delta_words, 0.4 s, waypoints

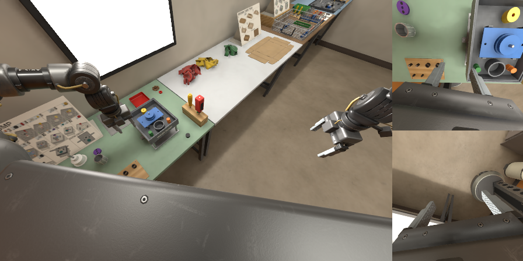R 489 469 233, 0 100 -1, -21 -1 -98, 110. L -348 555 353, 0 100 1, 83 0 55, 60. Base. Camera 1596, 0 86 52, 100 0 0

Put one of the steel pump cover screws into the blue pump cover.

R up 1 tipaway 0 L left 61 down 66 near 124 tipaway 0 B500500500
